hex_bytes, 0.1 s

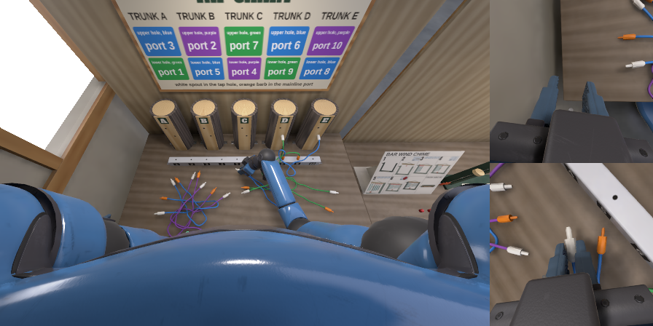R -17 802 381, -50 86 12, 48 16 86, 14. L -548 646 111, -22 84 50, 92 35 -19, 35. Base. Head 0 62. Camera 1738, 0 88 47, 100 0 0

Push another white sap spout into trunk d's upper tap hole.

82D7B66F78EC826861FFC8008008008008008009F5800800800800800
